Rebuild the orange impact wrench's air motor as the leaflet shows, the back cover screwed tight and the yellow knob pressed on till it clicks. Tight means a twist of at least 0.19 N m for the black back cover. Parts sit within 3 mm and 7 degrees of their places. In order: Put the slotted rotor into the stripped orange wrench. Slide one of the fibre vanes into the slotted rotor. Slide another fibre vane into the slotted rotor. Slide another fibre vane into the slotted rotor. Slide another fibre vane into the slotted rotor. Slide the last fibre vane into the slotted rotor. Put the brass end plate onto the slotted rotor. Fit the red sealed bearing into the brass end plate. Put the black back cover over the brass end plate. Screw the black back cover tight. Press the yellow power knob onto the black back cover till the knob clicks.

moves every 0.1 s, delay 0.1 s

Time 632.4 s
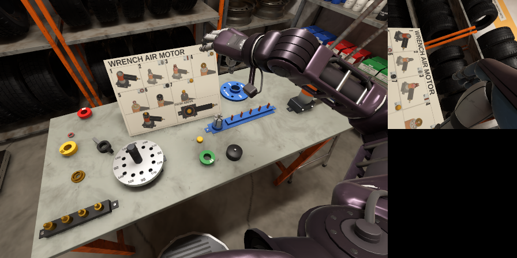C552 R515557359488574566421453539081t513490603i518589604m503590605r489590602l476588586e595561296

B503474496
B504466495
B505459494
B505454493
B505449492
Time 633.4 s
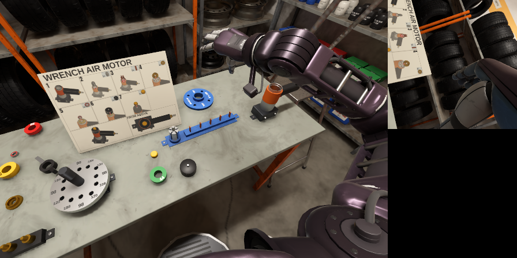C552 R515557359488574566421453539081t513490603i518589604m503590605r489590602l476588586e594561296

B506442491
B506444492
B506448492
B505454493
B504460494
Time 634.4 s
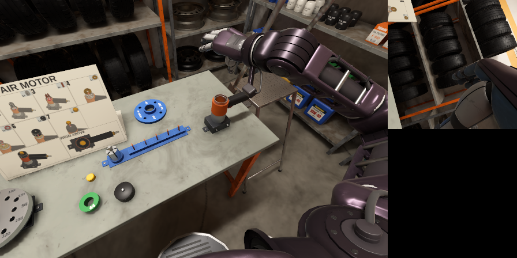C552 R514557359488574566421453539081t513490603i518589604m503590605r489590602l476588586e593561296

hold
hold
hold
hold
hold
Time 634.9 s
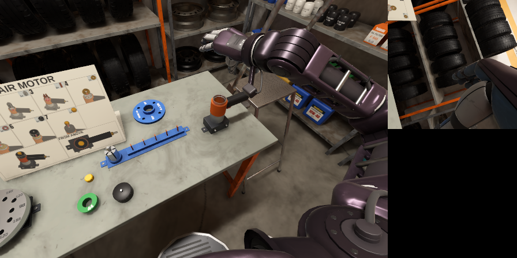C552 R515557359488574566421453539081t513490603i518589604m503590605r489590602l476588586e594561296

Rr500496501
Ri501500500m501500500r500476499l501487505
Ri502500500r501449481l504461502
Rm502500500r502451459l506447481
Rr503472459l505461461
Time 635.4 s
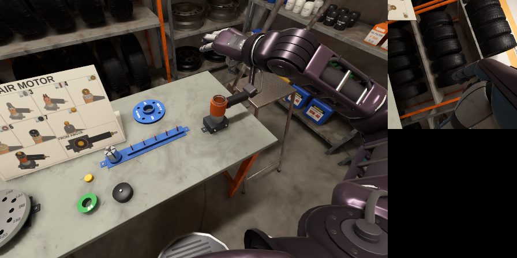C552 R515557359488574566421453539081t513490603i519589604m504590605r488562600l478571591e594561296

Rl503484465
Rl501499483
Rl500501494
R493500497499500500500t500509501i500488501m500490500r500500496
R480501493497500499500t500512501i500485501m500488500
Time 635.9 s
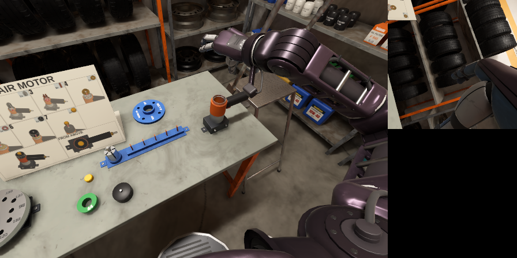C552 R515557359488574566421453539081t513489603i520589604m505590605r491534559l482532552e594561296

R465503489494500498500t500513501i500487500m500488500
R453505486492499498500t500512500i500489500m500488500
R448506483490499498500t500512500i500488500m500488500e459499534
R447506482490499498500t500512500i500489500m500488500e458485532
R446506481490500498500t500506500i500495500m500495500e458476530
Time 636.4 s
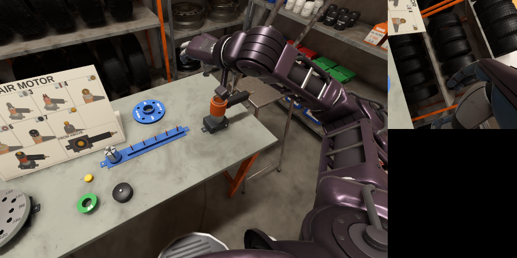C552 R497560353489581557420459543049t513508605i520568605m505571605r491534555l482533550e579564309

R447509481490500498500t500503500i500497500m500495500e459474525
R449513483490499498500t500503500e459475520
R450518483489499498500t500504499i500497499m500497499e460475516
R451522483489499498500t500502500i501500500m500499500e460476513
R453524484489499498500t500506499i500497500m500496499
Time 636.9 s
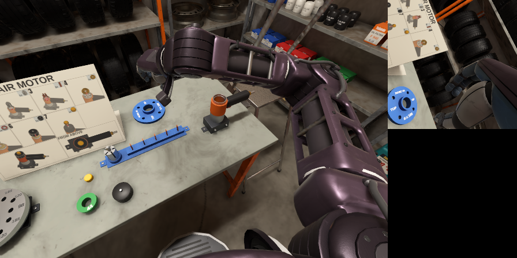C552 R470566344493591541418471549033t513516604i520561605m505562605r491534555l482533550e557551322

R455530484489499498500t500500501i500501500m500500501
R457533486489499498500t500499500i500501500
R460536487490499498500m500501500e463490502
R462539487490499498500e465491500
R464540488491500499500
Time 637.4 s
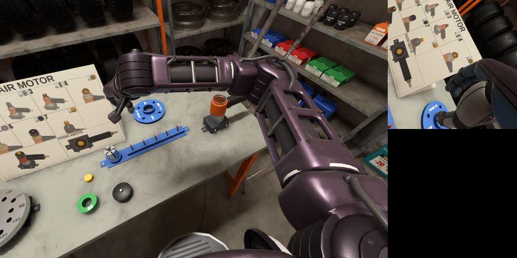C552 R448583336496597522416485553031t513517604i520561605m505561606r491534555l482533550e536550325

R464542487490500499500
R465542488490499498500
R466542489491499498500
R471539490493499499500
R482533493495500500500
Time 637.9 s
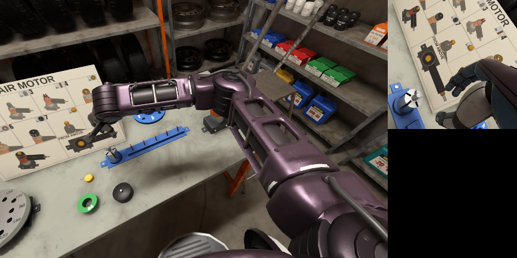C552 R430604331500600505416498554032t513517604i520561605m505561605r491534555l482533550e517559323

R493524497
R499512499
hold
hold
hold
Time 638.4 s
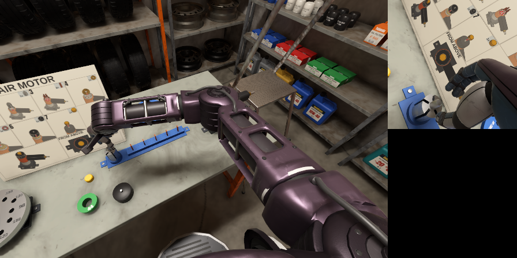C552 R425615329500600500416500554032t513517604i520561605m505561605r491534555l482533550e512566320

hold
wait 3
R499508498t500505500i500495500m500496500
R498515498
R498518498t500505500i500495500m500496500
R499517499t500504500i500495500m500496500
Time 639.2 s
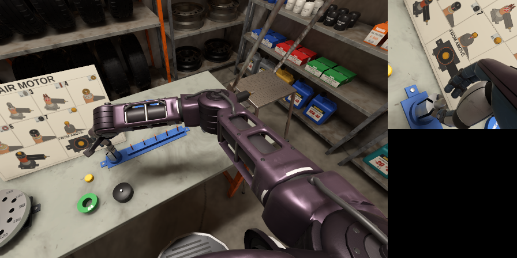C552 R425619329500600500416500554024t513521604i520557605m505558605r491534555l482533550e512568319

R500511499t500504500i500495500m500496500
Ri500495500m500496500
Rt500504500i500495500m500496500
Rt500504500i500495500m500496500
Rt500504500i500495500m500496500
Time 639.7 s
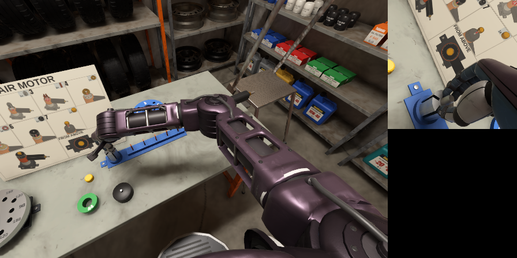C552 R425622329500600500416500554012t513526604i520550606m505552605r491534555l482533550e512570318

Rt500504500i499500500m500495500
Rt500504500m500495500
Rt500499500m500495500
Rt500503499i500495499m500499499
Rt500508497i499492498m500498498r500500499l500500499
Rt500510497m500498498r500500497l501500498
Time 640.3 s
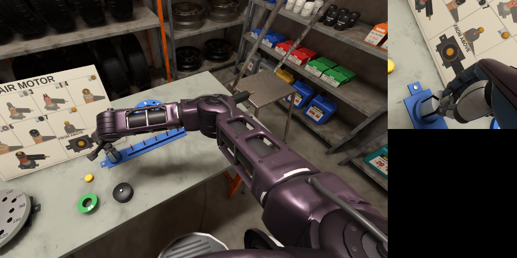C552 R425622329500600500416500554007t513529605i520550606m505546606r491534555l482533550e512570318

Rm500497498
Rt501509497l501501498
Rr500500498l501500498
Rr500500498
Rr500500498l500500498
hold
R500492499r500500498l500500498
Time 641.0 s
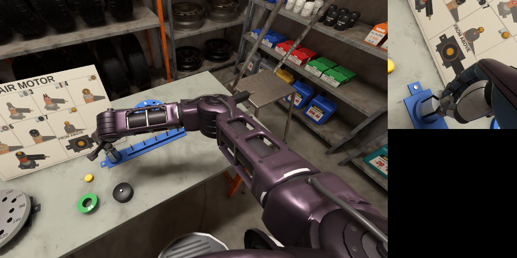C552 R425622329500600500416500554005t513530604i520549606m506546604r492533551l483533546e512570318

R501479499
R507465502
R517455506t501511497i499492497m499497499r500501498l500501499
R525450510t501512496i499491497m499496499
R529448512t502513496
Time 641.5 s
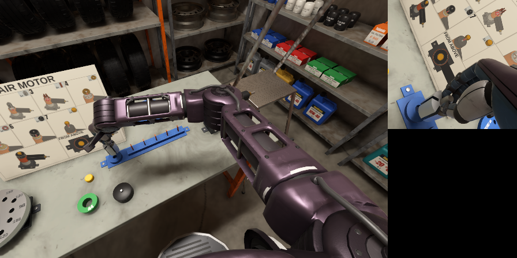C552 R428611330500600500416500554004t513530604i520549606m505546604r492533549l482533544e516564321

R531451512i498491496m500496498r500501499l500501499e529471509
R532453513i497490496e531471507
R536457515i497489496m500497499r500501499e535473505
R541462517
R546469519
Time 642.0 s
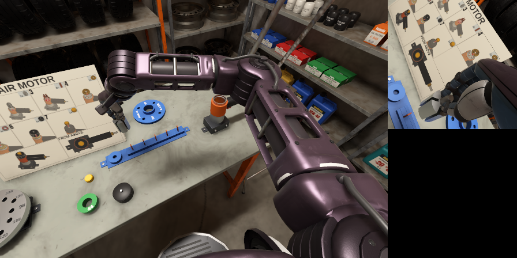C552 R444586337500600500416499554002t512532604i521549606m505544604r492535547l482535543e532550325

R549476521
R551485522
R552492522
R552497522t504513496r499501500e543502489
R552500521e542501487
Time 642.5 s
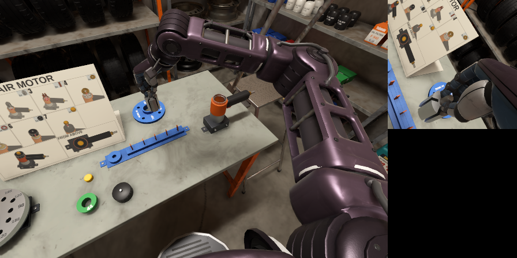C552 R470576348500600500416500554002t512532604i521548606m505544604r492535547l482535543e554546323

R552501521e539502485
R552502521e536503484
R552500522
R553500523
R552500522
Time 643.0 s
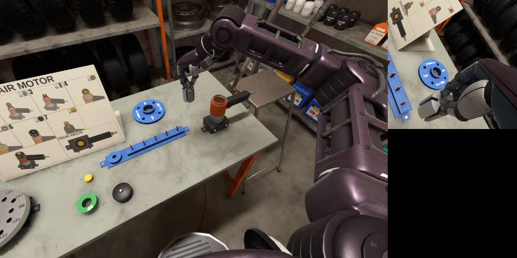C552 R498577360500600500416500554002t512532604i521548606m505544604r491536547l482535543e573548315

R552500522i496488495m500498499
R544503518
R531508513
R516509506t504513495i498489496
R506504501
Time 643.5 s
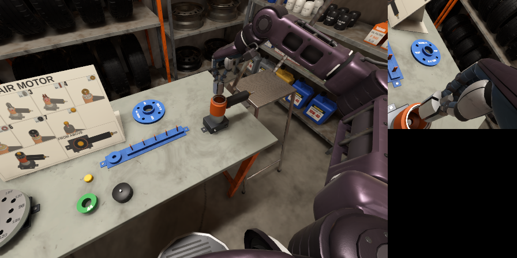C552 R521580370500600500416500554002t513532605i520549606m505544604r491536547l482535543e582550309

hold
Ri497487495m500499500
hold
hold
hold
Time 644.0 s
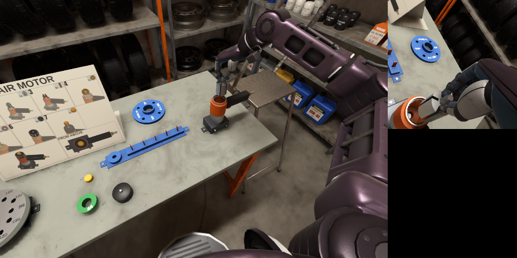C552 R523582371500600500416500554002t513532604i520549606m505544605r491536547l482535543e583551308

R498498499
R498498498
hold
R499498498
hold
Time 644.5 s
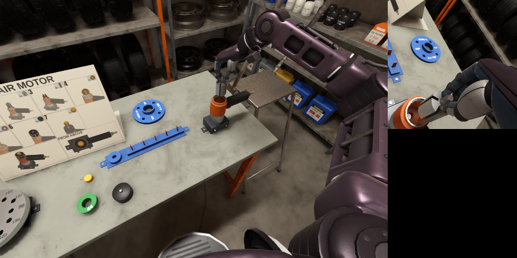C552 R523582371500600500416500554002t513532604i520549606m505544605r491536547l482535543e583551308

Rt502512495i498488495
hold
R499499497500502502500
R500499495501503503500i498487495m501500500
R500500494501504504500
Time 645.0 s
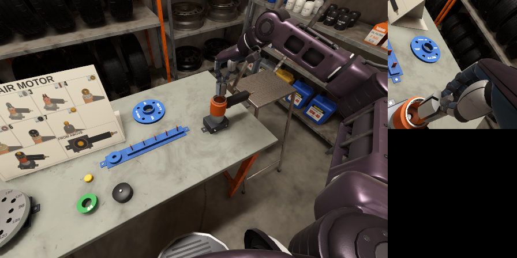C552 R523582371499600500416499555002t513532604i520549606m505544605r491536547l482535543e583551308

R500500494501505504500
R500502496
R499503498
R499504498
R499504498
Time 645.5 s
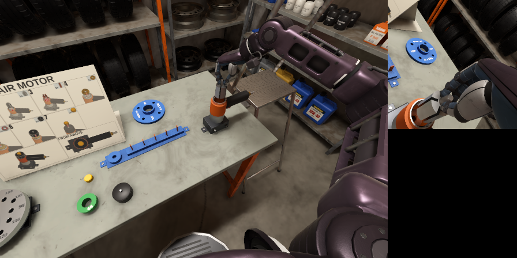C552 R523583369494600501420495559002t513532604i522548606m506544605r491536547l482535543e586552306

R499504498
R499504499
R499504499
R500504499
R500504498501500500500t504512496i496487495m499499499
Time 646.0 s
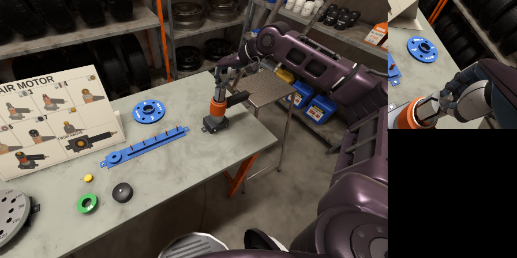C552 R523586369494600501420495559002t513532604i522548606m506544605r491536547l482535543e586553306

R499504498
R499504498e501499499
R499504499e501499499
R499504499e501501499
R499504498e501502499
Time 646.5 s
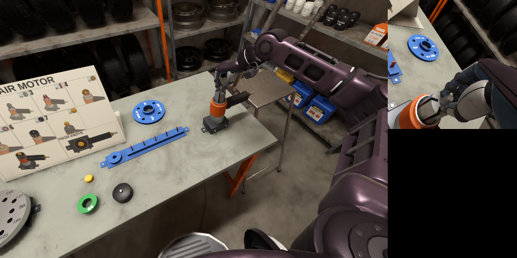C552 R523590369494600502420494559002t513531604i522548606m505544604r491536547l482535543e587554305

R499503498e501501499
R500503498e501501499
R499504499e501500499
R499504499t505513495e500501500
R499504499
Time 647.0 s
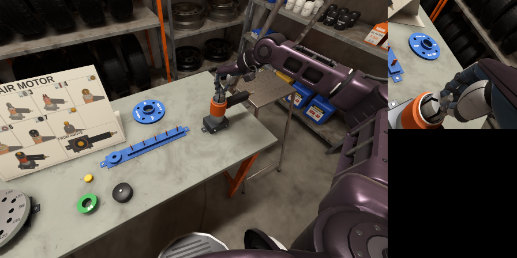C552 R523592369494600502420494559002t513531604i522548606m505544604r491536547l482535543e587555305

R499504498
R499504498
R499504498
R500504499
R500504499
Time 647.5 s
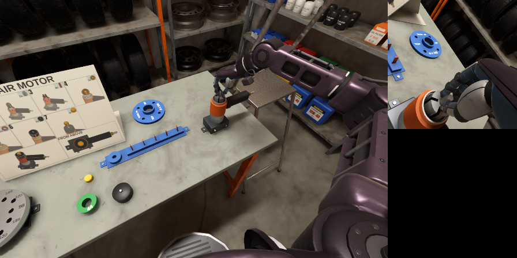C552 R523595369494600502420494559002t513532604i522548606m505544604r491536547l482535543e587556305

R499504498
R499504498m501500501
R499504498
R499504499
R499504499
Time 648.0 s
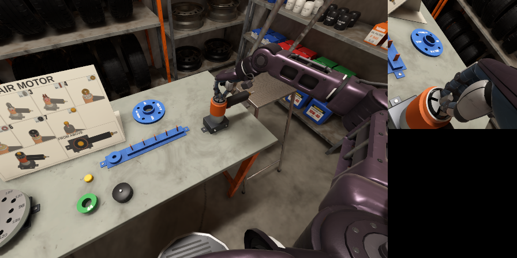C552 R523598369494600502420494559002t513532604i522548606m505544605r491536547l482535543e587557304

R499503498
R499501498
hold
hold
R499498498500504500500
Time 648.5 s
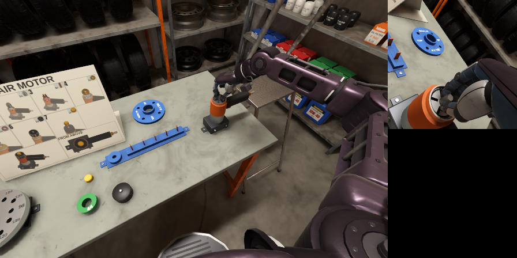C552 R523600369494600502420494559002t513532604i522548606m506544605r491536547l482535543e587558304

R499498498500509500500
R499498499500510500500
R499498499500508500500
R499498499500505500500
hold
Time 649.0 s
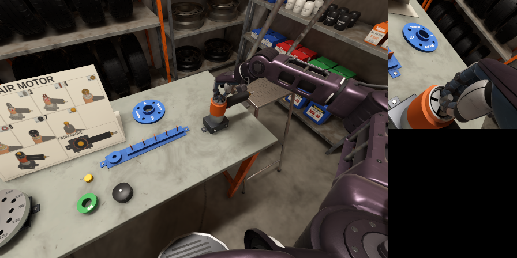C552 R523600369495600502427494568002t513532604i522548606m506544605r491536547l482535543e587557304

hold
R500499498t504510497i497490497
Rt501503499i499497499
R499497498t500499500i500501500m500501500
R499495498t500497500i500503500m500504500
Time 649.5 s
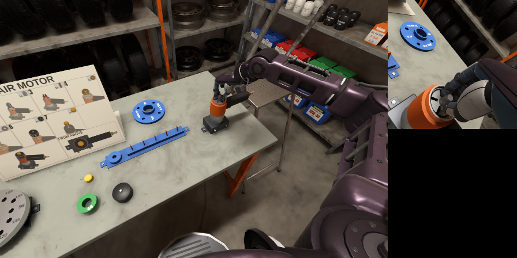C552 R523600369495600503429494570003t513531604i522549606m506544605r491536547l482535543e588557304

R499490499t500495500i500505500m500506500
R499486499t500490500i500510499m500513500r500500501l500500502
R499485499t500494500i499506499m500510500r500498505l500499503
R499487499i498502499m500505500r500499504l501498505
R500492499l500499503
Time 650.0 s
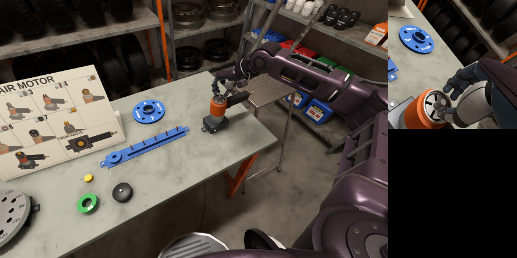C552 R523595369494600503428494570022t513522604i522557606m506556605r491535549l481534544e588556304

Rr501499503l500500503
Rt499500500
R499499499r500499503
Rr500500502l501499502
Rt500499500i500501500m500499500
Rt500493502i499509502m499493495
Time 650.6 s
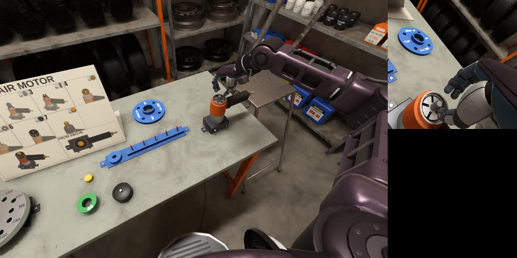C552 R523593369495600502429494570022t512522604i520556605m506556605r492533555l482533549e588555304

Rt500481502i497521502m499484481
Rt500474500i495525500m499483469
Rt500475497i496522497m499489466
Ri497514496m500496479
Ri498507498m501499490
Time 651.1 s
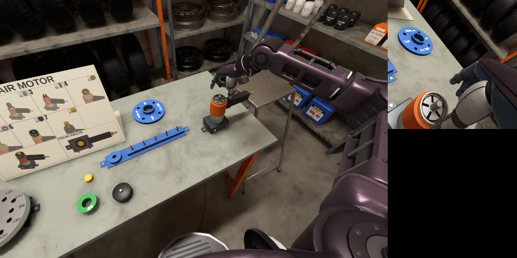C552 R523593369495600502428494570051t512497605i516583606m504537574r492534555l482532550e588555304

Ri497503499m501500496
hold
R492499496500498500500t500511501i498489501
R480498491500493499500i500488501
R466497486500488499500t500514501i500487501
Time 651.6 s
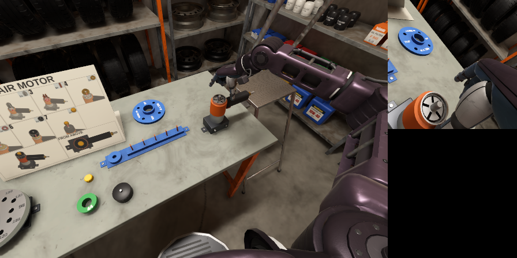C552 R522593369494600502428494569057t512492604i512586605m505537563r492534555l482532550e587555304

R456497482500484499500t500512500i500489500e482499515
R451497480500483499500t500512500i500488500
R450496480501482499500t500512500i500490500
R449496479500482500500t500510500i500488500
R451496479500482500500t500509500i500489500
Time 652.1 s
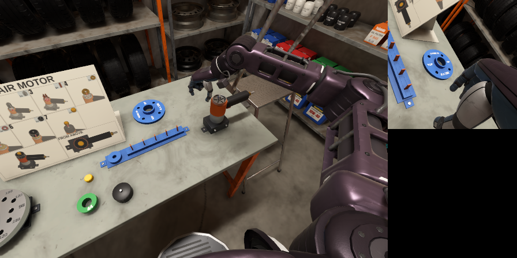C552 R501592361496600502412496547026t512512605i513565606m505537563r492534555l482532550e577555312

R451497479500482499500t500509500i500493500
R450497479500482499500t501501499i501496499
R451499480500482499500t501506499i501491498m500500498r500500499l500501499e461499515
R452502481501482500500t500501500i500497500m500500499r499500500e462500512
R455508481501482500500t500506499i500495499m500500499r500500499
